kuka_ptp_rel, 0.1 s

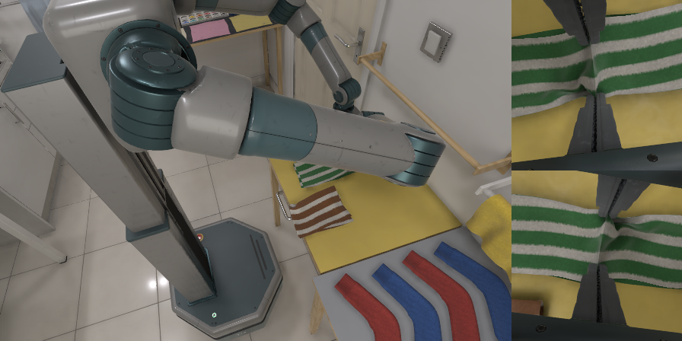R joints 66 15 -111 75 78 -46 -24, 588 -8 808, 0 24 -97, 100 -1 0, 2. L joints 74 14 -123 76 80 -52 -20, 592 86 810, 0 1 -100, -100 1 0, 2. Torso joints 906. Base. Camera 132 -585 1641, 12 63 -77, 95 -30 -9

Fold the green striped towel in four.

R: PTP_REL {A1 0.40, A2 0.23, A3 0.03, A4 0.76, A5 -0.10, A6 -0.29, A7 0.49}
R: GRIP(0.1)
L: PTP_REL {A1 0.41, A2 0.23, A3 0.01, A4 0.78, A5 -0.08, A6 -0.22, A7 0.43}
L: GRIP(4.1)
